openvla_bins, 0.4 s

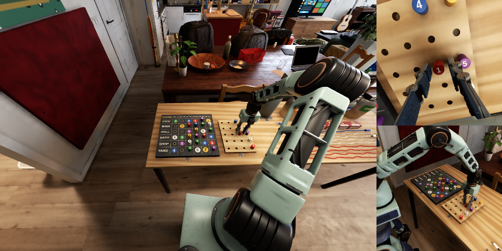R 359 40 855, 0 65 76, 100 -2 2, 36. Base. Camera 1535, 0 -64 -77

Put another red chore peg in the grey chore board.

128 129 129 128 128 128 66 128 128 128
